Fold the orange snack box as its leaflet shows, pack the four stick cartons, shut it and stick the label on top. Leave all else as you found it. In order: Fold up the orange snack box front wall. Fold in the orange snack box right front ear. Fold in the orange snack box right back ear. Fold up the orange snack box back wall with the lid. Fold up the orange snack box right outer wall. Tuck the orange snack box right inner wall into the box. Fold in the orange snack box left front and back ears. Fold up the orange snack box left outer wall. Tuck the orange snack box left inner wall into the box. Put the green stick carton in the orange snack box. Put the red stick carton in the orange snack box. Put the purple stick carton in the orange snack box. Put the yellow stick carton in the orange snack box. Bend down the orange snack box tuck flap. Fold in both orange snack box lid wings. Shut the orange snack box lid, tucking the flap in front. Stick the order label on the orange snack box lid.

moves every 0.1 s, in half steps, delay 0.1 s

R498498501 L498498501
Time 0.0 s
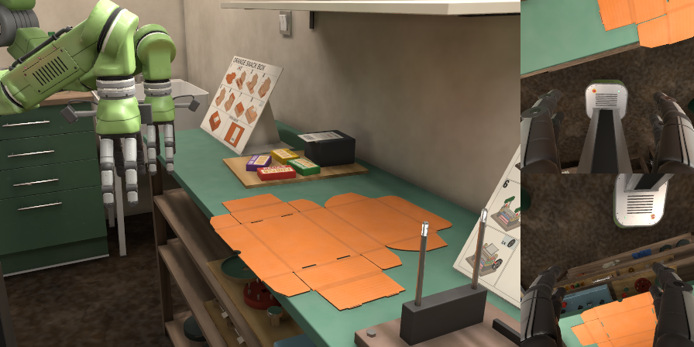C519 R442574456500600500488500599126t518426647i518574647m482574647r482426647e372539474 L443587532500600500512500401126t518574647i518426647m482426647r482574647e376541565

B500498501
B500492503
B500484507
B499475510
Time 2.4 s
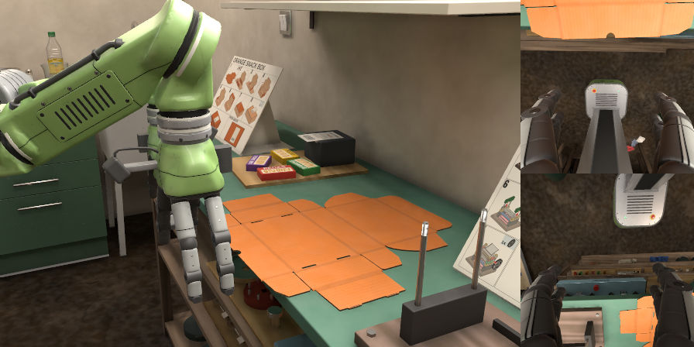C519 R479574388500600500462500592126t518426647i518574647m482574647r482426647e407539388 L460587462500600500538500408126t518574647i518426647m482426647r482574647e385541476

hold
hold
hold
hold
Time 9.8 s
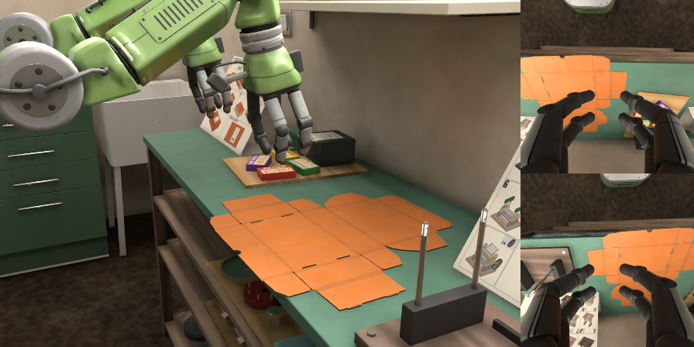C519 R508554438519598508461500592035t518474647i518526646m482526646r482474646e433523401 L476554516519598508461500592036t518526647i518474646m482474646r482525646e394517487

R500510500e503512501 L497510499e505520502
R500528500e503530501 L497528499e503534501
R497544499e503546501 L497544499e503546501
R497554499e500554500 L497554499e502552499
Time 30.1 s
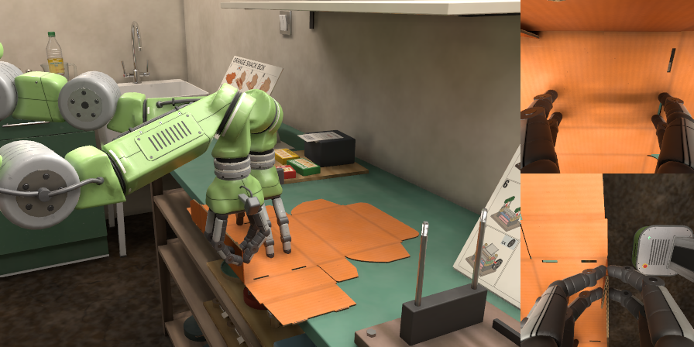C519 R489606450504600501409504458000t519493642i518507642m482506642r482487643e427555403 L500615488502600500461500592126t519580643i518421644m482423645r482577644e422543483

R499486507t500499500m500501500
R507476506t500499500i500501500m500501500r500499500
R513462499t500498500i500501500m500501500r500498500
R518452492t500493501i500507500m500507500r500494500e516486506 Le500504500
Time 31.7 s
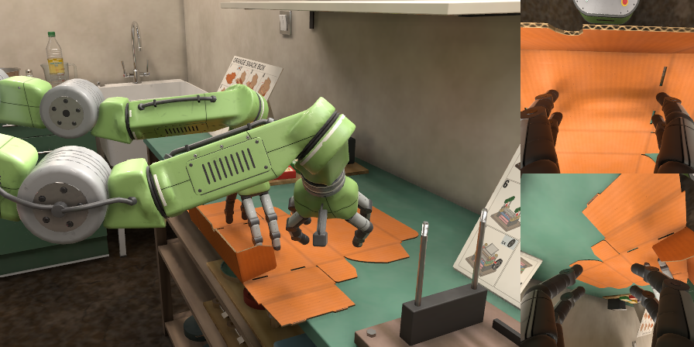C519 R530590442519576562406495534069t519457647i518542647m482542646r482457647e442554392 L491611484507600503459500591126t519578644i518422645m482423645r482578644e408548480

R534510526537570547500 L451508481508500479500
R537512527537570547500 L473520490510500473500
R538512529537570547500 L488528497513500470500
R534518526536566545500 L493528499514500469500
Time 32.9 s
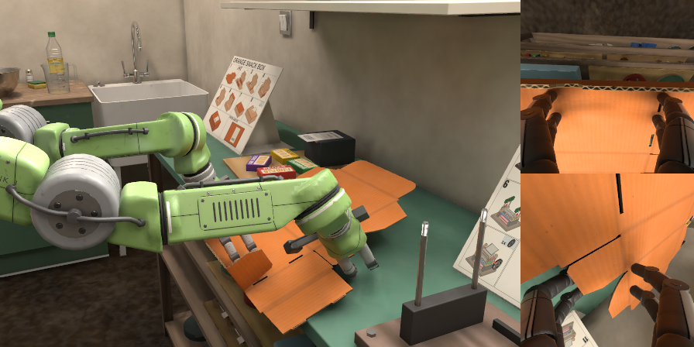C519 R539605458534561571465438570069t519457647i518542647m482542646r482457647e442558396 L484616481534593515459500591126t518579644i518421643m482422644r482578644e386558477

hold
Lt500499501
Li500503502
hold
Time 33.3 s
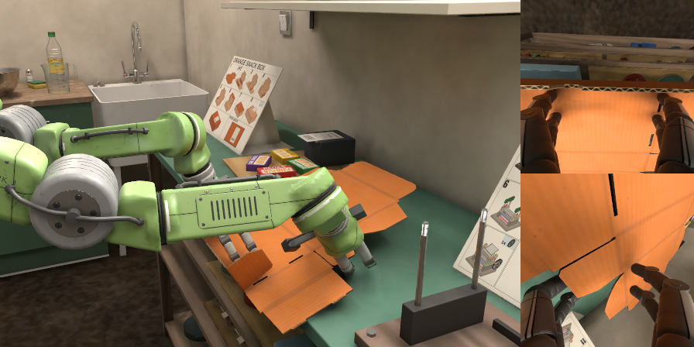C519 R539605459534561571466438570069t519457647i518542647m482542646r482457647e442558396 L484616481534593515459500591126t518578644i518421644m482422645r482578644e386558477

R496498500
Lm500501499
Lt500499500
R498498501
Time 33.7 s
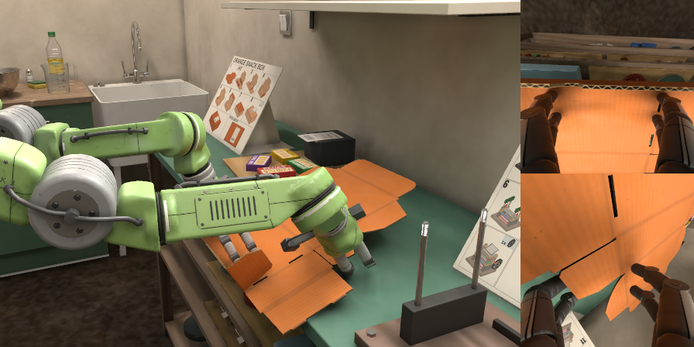C519 R538605459534561571465438570069t519457647i518542647m482542646r482457647e442558396 L484616481534593515460500591126t518578645i518422644m482422644r482578644e386558477

Li500503501
hold
L501494502493500514500m500500501
L503482503484500538500t500498501
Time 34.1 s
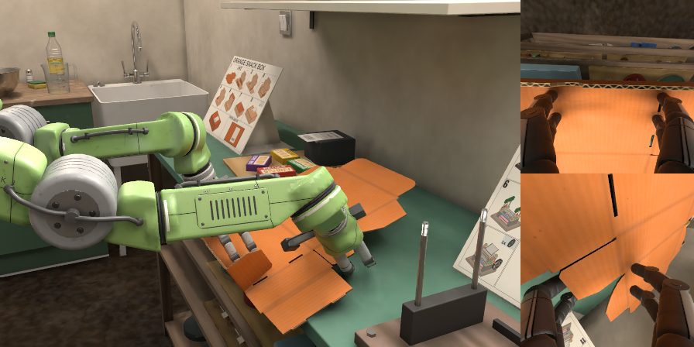C519 R538604459534561571465438570069t519457647i518542647m482542646r482457647e442558396 L484616481531594513460500591126t518578644i518422644m482422644r482578644e388557478

L518468510481500544500t500499500
L534464522486500531500i500502501
L547476529493500519500t500501500i500500501
L552492531495500513500t500501500i500498500
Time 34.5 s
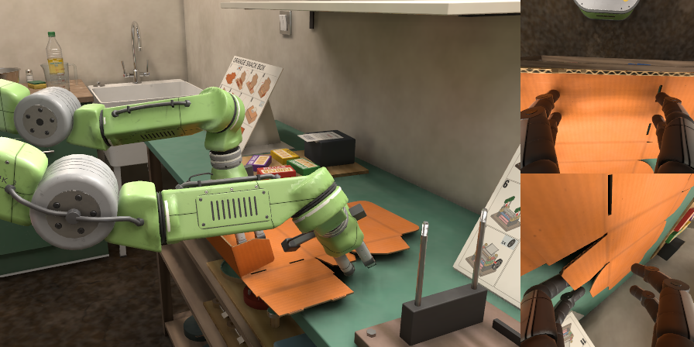C519 R539605459534561571466438570069t519457647i518542647m482542646r482457647e442558396 L490611485508600504460500591126t518577644i518424645m482422644r482578644e407548480

Rt499500499 L542510525494500511500i500498499
L525524517495500509500
R496498502 L510530507498500505500
R495498503 L503528501499500503500
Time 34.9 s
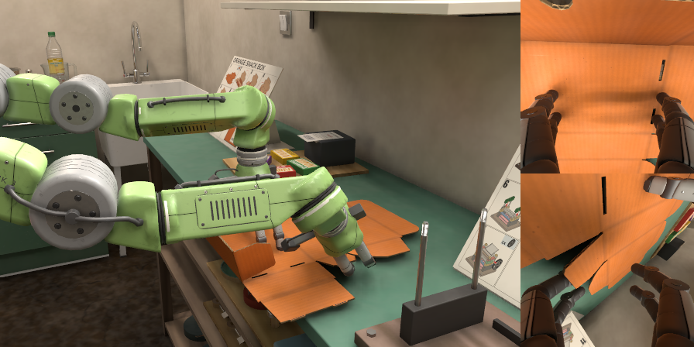C519 R538605459534561571466438570069t518457646i518542647m482542646r482457647e442558396 L497615488501600500460500592126t518578644i518422644m482422644r482578644e419544482

R494490505 L498520501
R493478510
R495468518 Lr500499501
R492464526t501501501 Lt500498501
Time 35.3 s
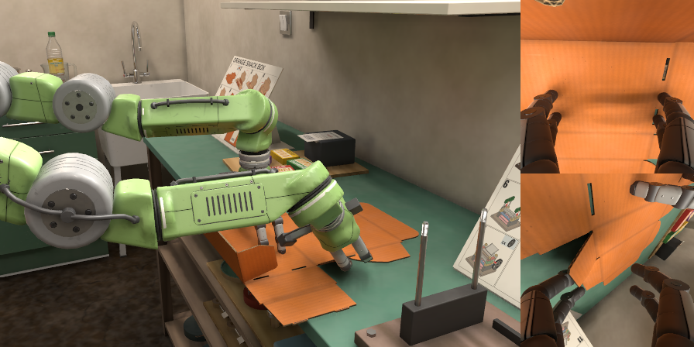C519 R537601460534561571465438570070t518456646i518542647m482542646r482457647e441557396 L497615488501600500460500592126t519579644i518422644m482422644r482579644e420544483

R487466534
R483472543 Lr500498501
R480482547 Lt499497501
R479492549t500503500
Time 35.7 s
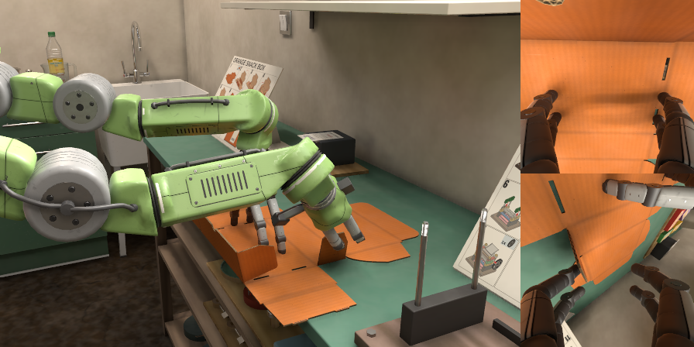C519 R534595468535561571465438570070t519456647i518542647m482542646r482457647e439556399 L497615488501600500460500592126t519579644i518422644m482422644r482579644e420544482

R478506548 Lr500498501
R481516544 Lt499497502i500501501
R483524539 L496518500m500501500
R486528531 Lt499496502r500498501
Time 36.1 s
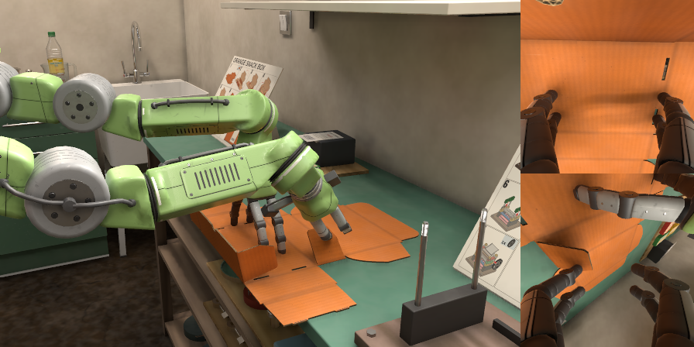C519 R530598477534561571465438570069t519457647i518542647m482542646r482457647e438557401 L497615488501600500460500592126t519579644i518422644m482422644r482579644e420544482

R490528522
R493524514t500501499 Lr500497501
R500508504
R505486491 Li500502501
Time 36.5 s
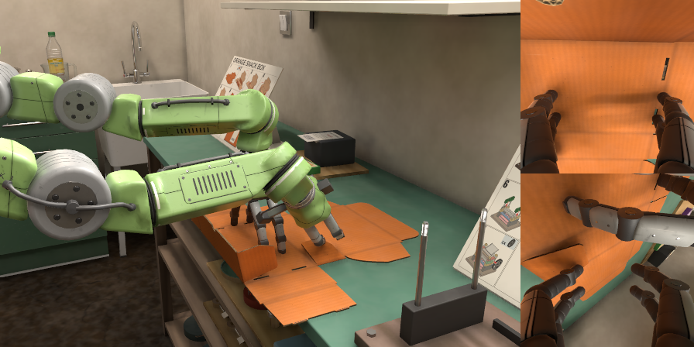C519 R528602480534561571465438570067t519459646i518542647m482542646r482457647e438558402 L497615488501600500460500592126t519579644i518421644m482421644r482578644e420544482

R512464474t500499500 Lt499496502
R519450456 Lm500502501
R521438444t500498500
R513428437
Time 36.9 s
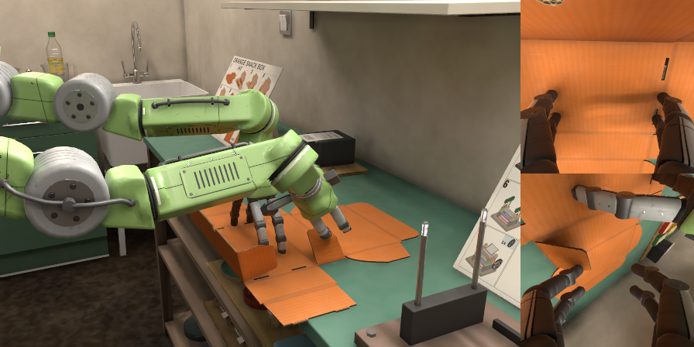C519 R531593472534561571465438570068t519458646i518542647m482542646r482457647e438556400 L497615488500600500460500592126t519579644i518421644m482422644r482578644e420544482

R505438449 Lt498495502
R501466473 Lm500502502
hold
Lt499495502i500503501
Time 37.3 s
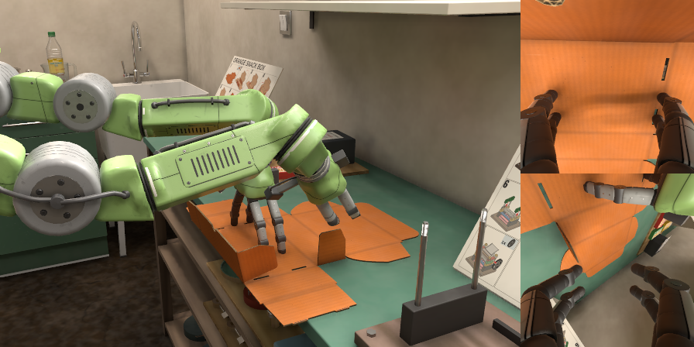C519 R532584465534561571465438570069t519457646i518542647m482542646r482457647e438554397 L497615488501600500460500591126t518579644i518421644m482421644r482578644e420544483

hold
hold
hold
R503502501 Lt499494502
hold
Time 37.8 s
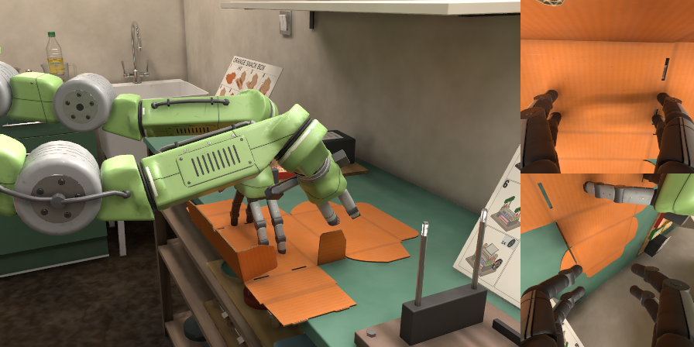C519 R532585465534561571465438570069t519457646i518542647m482542646r482457647e438554397 L497615488501600500460500591126t518579644i518422644m482421645r482578644e420544482

hold
Lm500503500
hold
Rt500497500i500503500m500503500r500498499 L495510503499500498500t500494503i500504502m500508502r500497502
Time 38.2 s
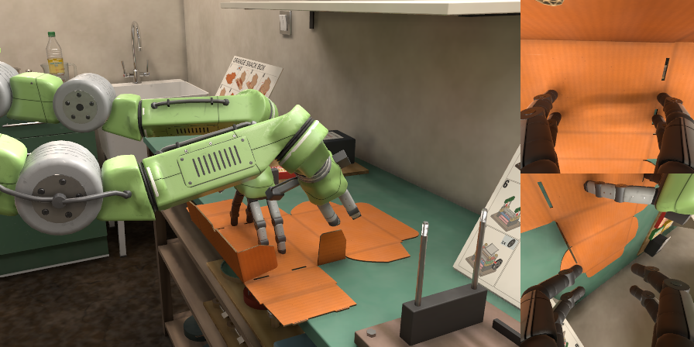C519 R532585465534561571465438570069t519457646i518542647m482542646r482457647e438554397 L497615488501600500460500591126t518579644i518422644m482422644r482578644e420544482

Rt500492500i500509500m500509500r500492499 L491468513496500491500t500490503i500508503m500511503r500492503
R493498503496500502500t500487501i500514500m500514500r500487500 L487418528492502482500t500487503i500511503m500509503r500488503
R454492510478496506500t500484501i500517500m500517500r500483500 L486386542489502472500i500510501m500509501r500489501
R410484520460492509500t500484500i500518500m500518500r500482500 L488386554488502468500i500511500m500511500r500489500
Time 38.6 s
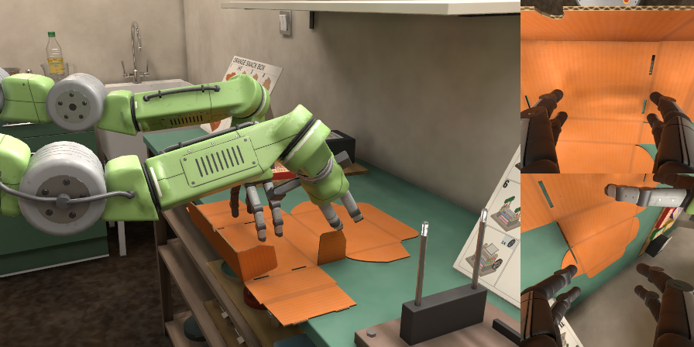C519 R530585466532566568466441573095t519444647i518555647m482555647r482445647e437553398 L496602493512599496461508592119t518566647i518432647m482432647r482567647e412543485

R387486523449490513500t500482500i500518500m500518500r500482500 L497414579484504461500i500511500m500512500r500490500
R387496521443490515500t500486498i500517497m500517497r500483497 L510442603481504454500t500494500i500512500m500511500r500489500
R393512521441488516500t500489497 L522470620478504448500t500492500i500512500m500512500r500489500
R396524522439488515500m500505498r500495498 L531484624478504446500t500491500i500512500m500512500r500489500
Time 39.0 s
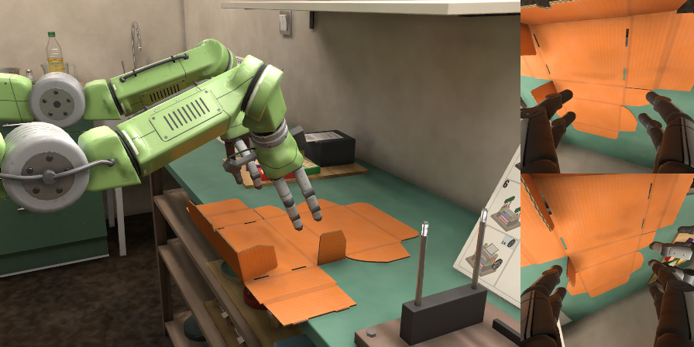C519 R507585469522589541464468588126t519425645i518576645m482576645r482424645e431547403 L498588511541590483469531590098t518560647i518446647m482447647r482554647e403546493

R402532521439488515500 L539504610476506443500t500492500i500512500m500512500r500489500
R409538518445490514500 L547526588475506437500t500492499i500511500m500510500r500489500
R436556510463492510500 L556552564473506433500t500492500i500505500m500505500r500496500
R465576501481496507500 L564568543473502436500t500491500i500505500m500504500r500496500
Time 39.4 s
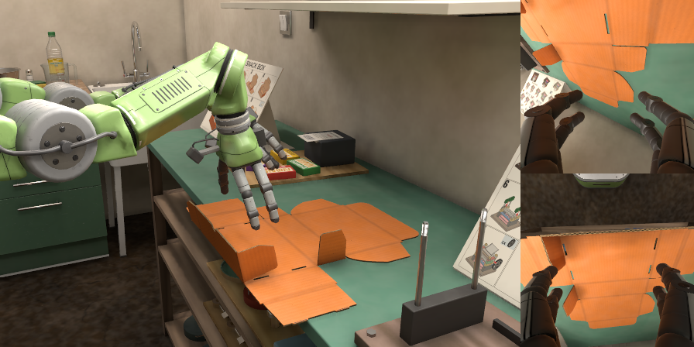C519 R490593472512599508460498592126t519422644i518578644m482578644r482422644e430543412 L509592530571561466492555583075t518550647i518458647m482459647r482542647e403553504

R488590497 L565568521473486455500t500490500r500497500
R498590496500500500500 L559554504475476479500t500497500i500509499m500509499r500491499
R498572492506500489500e481548482 L536532492483480492500t500485498i500526495m500526495r500472494e516506501
R494546492511500477500e482530484 L514510491t500497500i500499500m500499500r500500499e506506495
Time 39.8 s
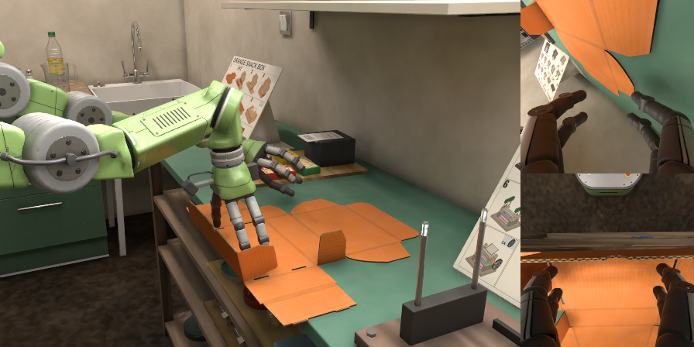C519 R489611472513599506459500591126t519422644i518578644m482578644r482422644e428550411 L521603534586539466497569572055t518540647i518469646m482469646r482531646e408556509

R490532492514500469500 L498500492r500508501
R490522493515498466500
R493518494510498478500
R501508497505500491500 Lr500502500
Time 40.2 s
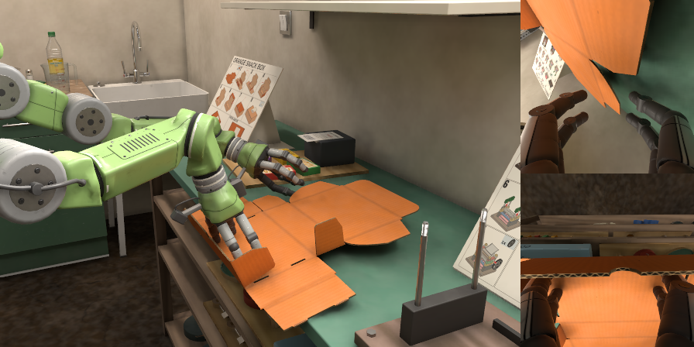C519 R488615471532594514459500591126t519422644i518578644m482578644r482422644e419555403 L521602533586538467497570572061t518539647i518462646m482462646r482539647e408557509

Rt500501501
hold
R499500498i500499501
hold
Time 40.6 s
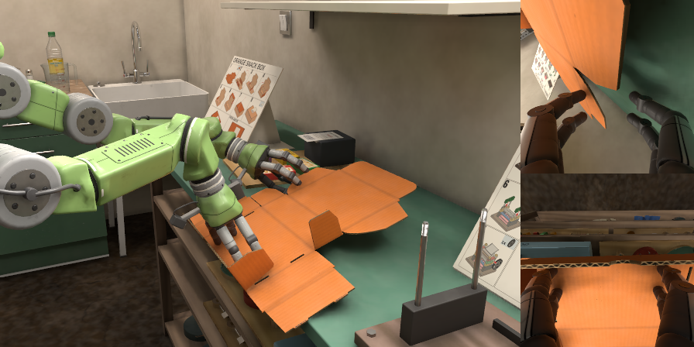C519 R489616471533593514459500591126t519422644i518579644m482578644r482422644e419555402 L521603533586538467497570572061t518539647i518461646m482461646r482539647e408557509

L497496497
Re501518502 L496496495e500498500
hold
L498498496
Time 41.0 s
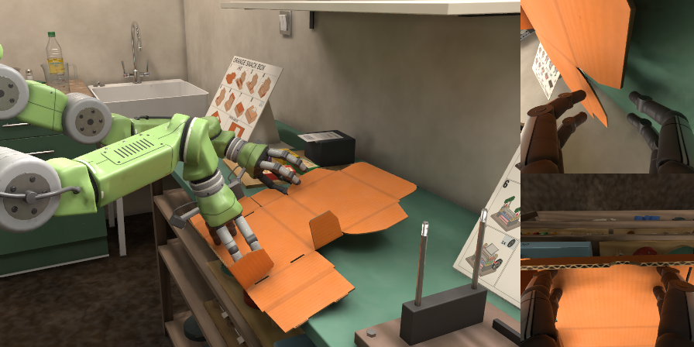C519 R489616471533593515459500591126t519422644i518578645m482578644r482422644e419557402 L521603533586538467497570572061t518539647i518461646m482461646r482539647e408557508

Rt499501500i500499500
hold
L502498490
L513498470
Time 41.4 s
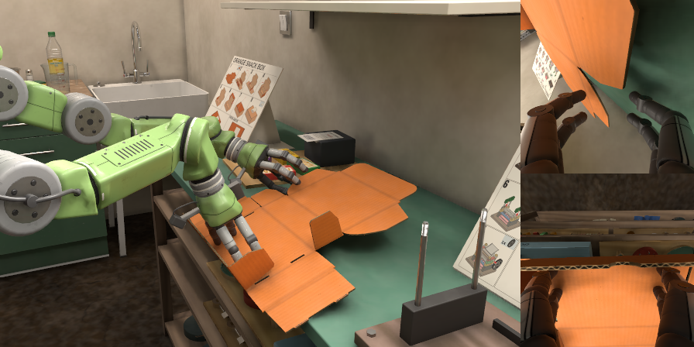C519 R489616471533593515459500591126t518422644i518578644m482578644r482422644e419557402 L521602533586538467497570572061t518539647i518461646m482461646r482539647e408557508

Rt500501501 L519498451
L522498443
R502496499496500511500t500502501 L519498450
R505482502486500533500 L511498471
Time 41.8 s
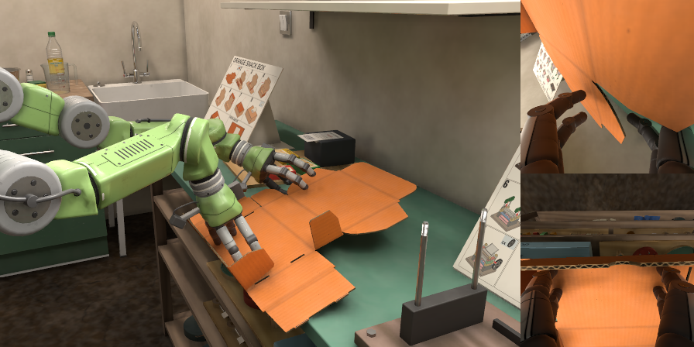C519 R488615471530594514459500591126t518422644i518578644m482578644r482422644e420557403 L525602522586538467497570572062t518539647i518461646m482461646r482539647e408558503

R516470506481500544500
R534462511485498534500
R549472515493500519500t500499500
R556488516497500508500i500501500
